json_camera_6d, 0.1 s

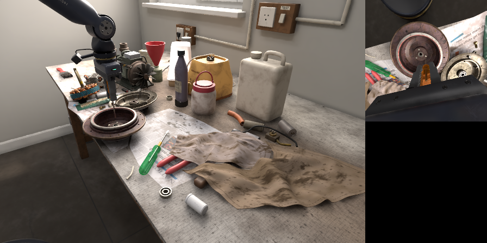R -244 -88 811, 0 87 50, -61 -39 69, 19. Base. Camera 461, 0 -87 -49
{"arm": {"position": [-0.244, -0.088, 0.811], "rotation": [-0.795, 0.300, -0.527, -0.606, -0.394, 0.691], "gripper": 0.019}, "base": [0.000, 0.000, 0.000]}

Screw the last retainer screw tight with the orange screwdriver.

{"arm": {"position": [-0.243, -0.086, 0.811], "rotation": [-0.437, 0.442, -0.783, -0.899, -0.216, 0.380], "gripper": 0.000}, "base": [0.000, 0.000, 0.000]}
